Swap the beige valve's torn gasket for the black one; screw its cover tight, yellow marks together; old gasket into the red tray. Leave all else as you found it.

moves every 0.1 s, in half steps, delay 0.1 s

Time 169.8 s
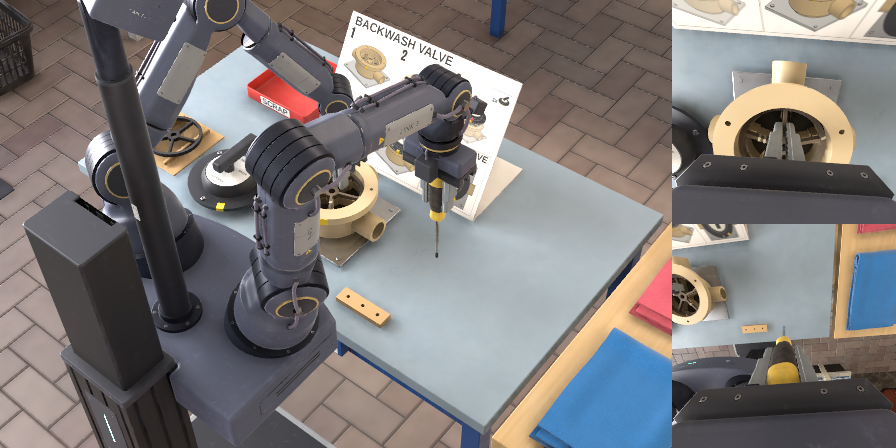C547 R528803540500600500577500436029e475726486 L484868619500600500577500436005e436748612

L497464500
L494454508500504500500
L489450519500510500500
L477454542502522501500
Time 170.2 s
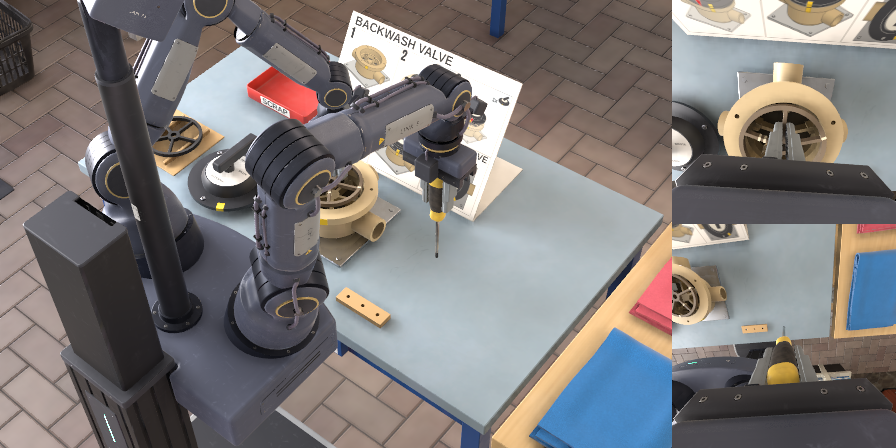C547 R528803540500600500577500436029e475726486 L484860620501600500576500435005e431745612

L469468559499534502500
L461484578499544502500
L456494591500552500500
L452498596500554500500
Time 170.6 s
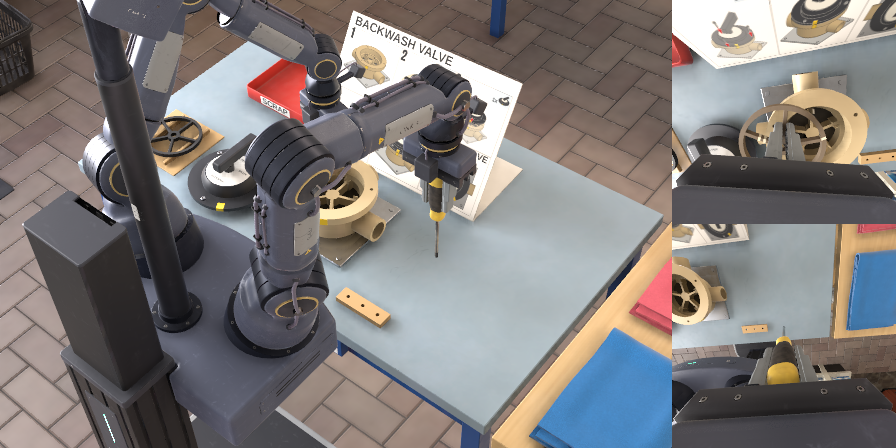C547 R527803541500600500577500436029e475726486 L477854634500600500555500416005e422743618

L451500595500554500500
L452500596500556500500
L455498593500554500500
L455500596502554501500
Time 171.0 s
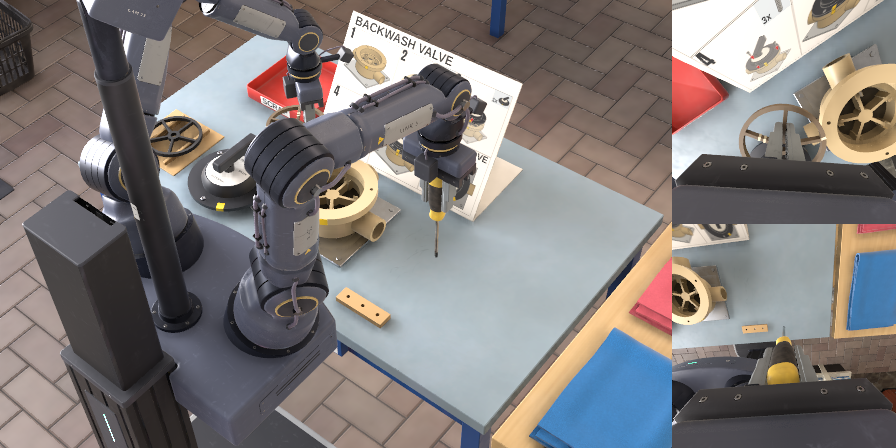C547 R527803541500600500577500436029e475726486 L469854651500600499523499403005e412747628

L458502595501554498500
L470506592501554498500
L481510590500550500500
L496516591502550501500
